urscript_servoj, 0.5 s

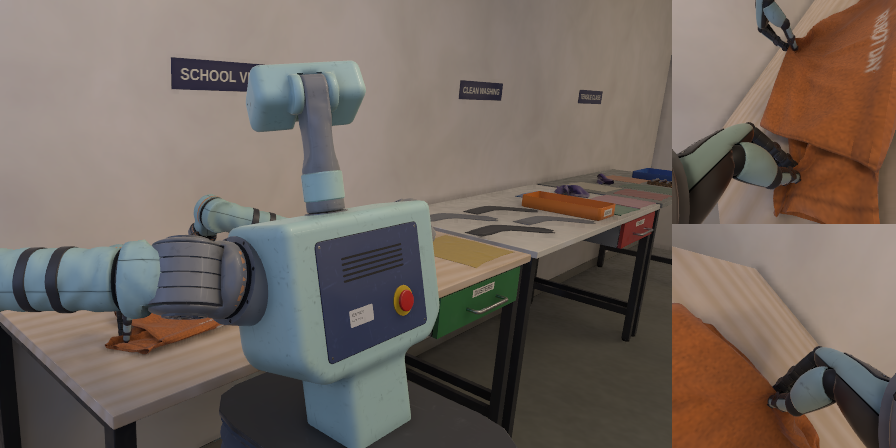R joints 74 36 -46 92 70 -101 84, 628 -75 864, 0 0 -100, 100 9 0, 0, tips 12 30 105, 17 41 105, 5 43 106. L joints 81 64 -77 121 64 -70 87, 516 129 814, 0 0 -100, -94 35 0, 0, tips 13 -31 106, 18 -41 105, 5 -41 106. Torso joints 161. Base. Camera -535 624 1336, 67 -70 -24, -71 -70 5
servoj([1.2957, 0.6292, -0.8104, 1.5996, 1.2137, -1.7589, 1.4739]) # right
rq_move(255) # right
set_thumb([0.012, 0.030, 0.105]) # right
set_index([0.017, 0.041, 0.105]) # right
set_middle([0.005, 0.043, 0.106]) # right
servoj([1.4091, 1.1235, -1.3415, 2.1088, 1.1238, -1.2269, 1.5147]) # left
rq_move(255) # left
set_thumb([0.013, -0.031, 0.106]) # left
set_index([0.018, -0.041, 0.105]) # left
set_middle([0.005, -0.041, 0.106]) # left
set_torso([0.161])
set_base([0.000, 0.000, 0.0000])

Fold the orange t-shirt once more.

servoj([1.3587, 0.7061, -0.7765, 1.7795, 1.4229, -1.9697, 1.6366]) # right
set_thumb([0.015, 0.051, 0.097]) # right
set_index([0.016, 0.030, 0.101]) # right
set_middle([0.004, 0.035, 0.102]) # right
servoj([1.4045, 1.1222, -1.3431, 2.1069, 1.1173, -1.2235, 1.5134]) # left
set_thumb([0.015, -0.052, 0.098]) # left
set_index([0.016, -0.028, 0.100]) # left
set_middle([0.004, -0.033, 0.102]) # left
set_base([0.000, 0.000, 0.0001])
